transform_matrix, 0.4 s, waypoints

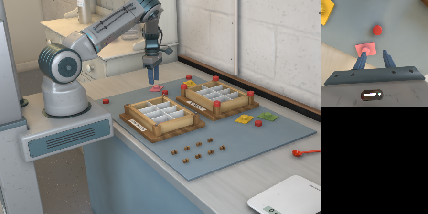R 581 317 68, 0 0 -100, -82 -57 0, 46. Base. Camera -344 -1343 742, 46 80 -39, 85 -52 -5
matrix: 0.574 -0.819 -0.002 0.581 -0.819 -0.574 0.002 0.317 -0.003 0.000 -1.000 0.068; gripper: 0.046
base: 0.000 0.000 0.000

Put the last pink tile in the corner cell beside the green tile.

matrix: 0.625 -0.780 -0.001 0.602 -0.780 -0.625 0.002 0.343 -0.002 -0.001 -1.000 0.063
